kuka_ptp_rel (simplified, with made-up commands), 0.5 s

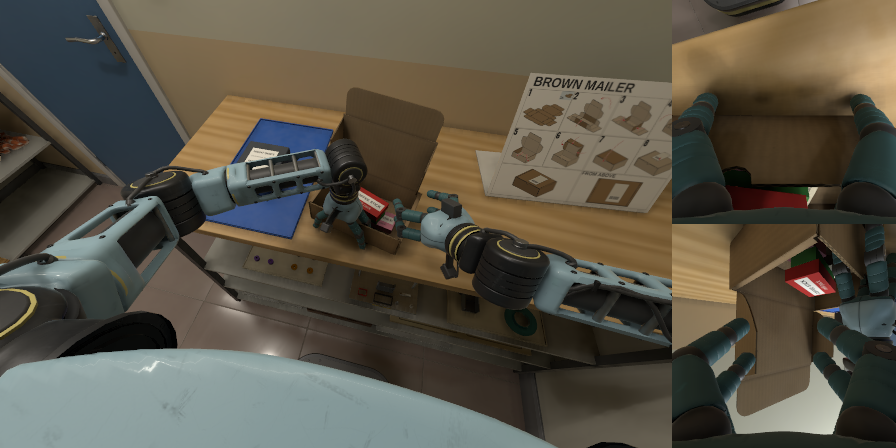R joints 73 59 -98 141 9 -55 -14, 448 -67 1017, 74 43 -51, -51 86 -1, 58, tips 19 -38 131, 19 37 131, -19 37 131, -19 -37 131. L joints 58 27 -75 93 -117 92 137, 451 82 874, -2 1 -100, 25 97 0, 112, tips 18 66 131, 19 -66 131, -19 -67 130, -19 67 130. Torso joints 741. Base. Head 14 57. Camera 116 16 1428, 53 13 -84, 24 -97 0

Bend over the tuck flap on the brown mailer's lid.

R: PTP_REL {A1 25.44, A2 -5.50, A3 4.77, A4 -9.15, A5 48.06, A6 -9.46, A7 -41.07}
R: GRIP(37.3)
R: SET_thumb({thumb_x 0.1, thumb_y 9.6, thumb_z -0.9})
R: SET_index({index_x 0.0, index_y -13.2, index_z -1.1})
R: SET_middle({middle_x 0.0, middle_y -12.2, middle_z -1.1})
R: SET_ring({ring_x 0.0, ring_y 14.2, ring_z -1.2})
L: PTP_REL {A1 0.05, A2 0.03, A3 0.05, A4 0.02, A5 0.07, A6 0.06, A7 -0.03}
L: SET_middle({middle_x 0.0, middle_y 0.3, middle_z 1.1})
L: SET_ring({ring_x 0.0, ring_y -1.0, ring_z 1.0})
